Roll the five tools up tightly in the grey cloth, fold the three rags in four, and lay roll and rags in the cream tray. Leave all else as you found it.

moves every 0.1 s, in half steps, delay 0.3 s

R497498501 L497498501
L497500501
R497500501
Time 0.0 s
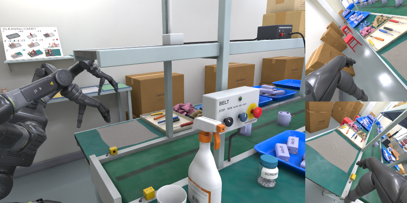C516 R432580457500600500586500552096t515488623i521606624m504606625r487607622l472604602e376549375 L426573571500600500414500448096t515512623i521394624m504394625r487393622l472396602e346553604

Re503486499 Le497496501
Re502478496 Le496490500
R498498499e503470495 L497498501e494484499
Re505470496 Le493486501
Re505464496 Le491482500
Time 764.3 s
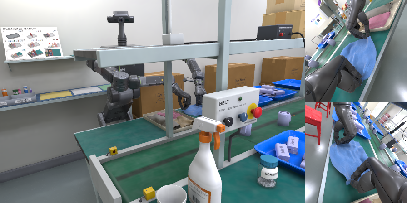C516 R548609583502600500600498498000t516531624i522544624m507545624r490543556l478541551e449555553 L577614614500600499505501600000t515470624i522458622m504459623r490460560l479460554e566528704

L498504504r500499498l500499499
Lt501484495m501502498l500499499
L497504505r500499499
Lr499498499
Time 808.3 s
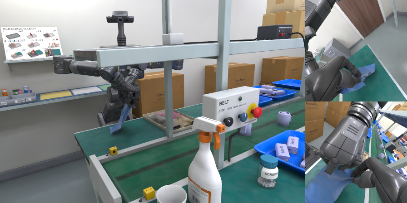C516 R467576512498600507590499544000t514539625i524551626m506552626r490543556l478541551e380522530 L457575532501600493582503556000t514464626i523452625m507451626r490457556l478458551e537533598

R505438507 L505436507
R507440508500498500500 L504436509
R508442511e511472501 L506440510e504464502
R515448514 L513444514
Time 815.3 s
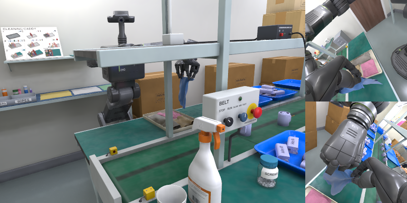C516 R555557571496600507583499556000t514539625i524551626m506552626r490543556l478541551e461515559 L543559589501600493574504567000t514464626i523452625m507451626r490457556l478458551e574530679

R497514501 L499516502
R499506502 L497506501
R497500501
hold
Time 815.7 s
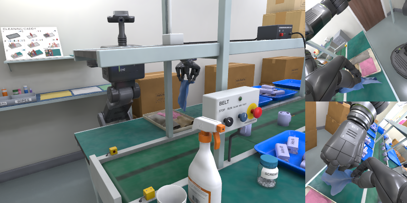C516 R555562571497600507583499556000t514539625i524551626m506552626r490543556l478541551e462518559 L543563589501600493574503567000t514464626i523452625m507451626r490457556l478458551e574530681

hold
hold
hold
L494498499
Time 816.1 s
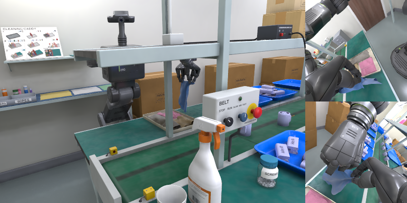C516 R556563571497600507583499556000t514539625i524551626m506552626r490543556l478541551e462518559 L543564589501600493574504567000t514464626i523452625m507451626r490457556l478458551e574530681

hold
hold
hold
hold
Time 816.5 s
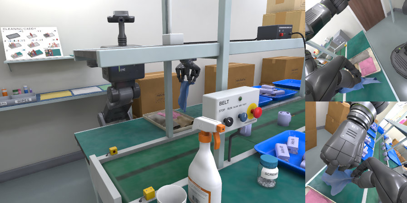C516 R556563571497600507583499556000t514539625i524551626m506552626r490543556l478541551e462518559 L543564589501600493574504567000t514464626i523452625m507451626r490457556l478458551e574530680

hold
hold
hold
hold
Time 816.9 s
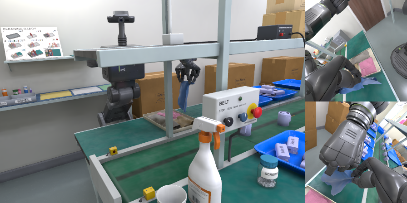C516 R556563571497600507583499556000t514539625i524551626m506552626r490543556l478541551e462518559 L543564589501600493574504567000t514464626i523452625m507451626r490457556l478458551e574530680

hold
R490500497 L492500498
R485502495 L485502495
R477506488 L477506488500502500500
R472510484500502500500 L473510486
